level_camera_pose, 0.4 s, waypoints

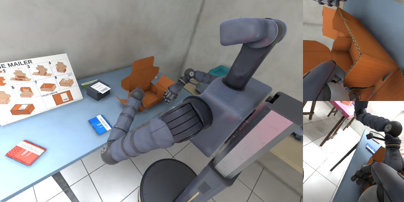R 232 633 751, -16 98 -7, -72 -16 -67, 58, tips 15 11 124, 21 84 125, 4 84 125, -13 85 121, -28 87 109. L -24 650 752, -49 75 44, -66 0 -75, 0, tips 16 -40 123, 21 -52 126, 3 -53 124, -13 -53 121, -28 -50 109. Base. Camera 703, 10 65 75, 99 -15 0
R558658438484598493428484433058t500500500i500500500m500500500r500500500l500500500 L494663438451575544434500425000t500500500i500500500m500500500r500500500l500500500 B500500500

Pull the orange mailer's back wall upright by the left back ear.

R559664441485598492428483433061t500498500i500501500m500501500r500501500 L493664438451576542434500425000t506465480i497525486m501506498r501504498l500499500
